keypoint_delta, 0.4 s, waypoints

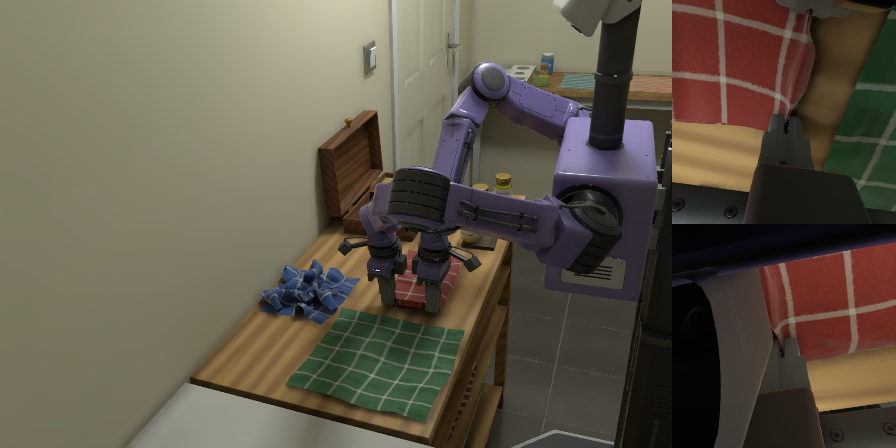R 160 819 1207, -3 100 1, 41 0 91, 3. L 65 820 1249, 5 100 7, -41 8 -91, 3. Base. Camera 1642, -3 45 89, 100 7 0

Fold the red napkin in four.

R500490500502500504498500496 L500490500499500496502499504 B500500500
